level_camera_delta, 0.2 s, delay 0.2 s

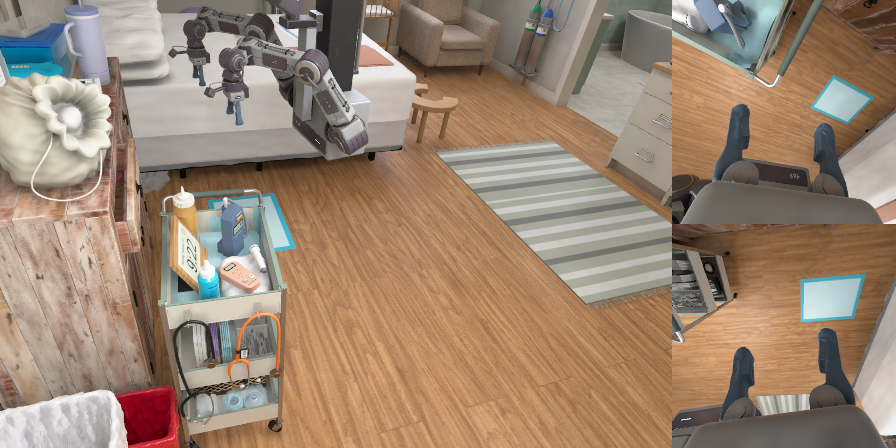R -464 677 1753, 0 100 0, -49 0 87, 72. L -269 656 1407, 0 100 0, -49 0 87, 72. Base. Camera 1736, 5 60 80, 100 -9 0

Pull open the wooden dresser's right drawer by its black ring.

R500519500 L500519500 B500500500
